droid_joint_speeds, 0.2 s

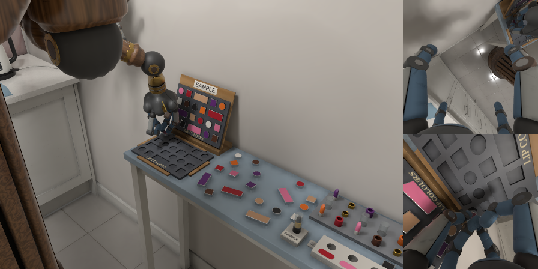R joints -70 94 123 113 110 51 39, 602 -44 43, 20 0 -98, -1 100 0, 7, tips 0 -9 178, 34 0 132, 0 18 179, 17 0 149. L joints 54 100 -87 110 -80 90 -34, 642 257 329, 0 0 -100, 0 -100 0, 195, tips 0 110 179, 110 0 179, 0 -110 179, -110 0 179. Torso joints 417. Base. Camera -353 -693 709, 76 39 -52, 46 -89 0

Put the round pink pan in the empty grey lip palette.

[0.07, -0.02, 0.03, -0.01, 0.11, 0.09, -0.19, 1.00, 0.000, 0.000, 0.000, 0.000, 0.000, 0.000, 0.000, 0.000, 0.000, 0.000, 0.000, 0.000, 0.00, 0.00, 0.00, 0.00, 0.00, 0.00, 0.00, 0.00, 0.000, 0.000, 0.000, 0.000, 0.000, 0.000, 0.000, 0.000, 0.000, 0.000, 0.000, 0.000, 0.000, 0.000, 0.000, 0.00]
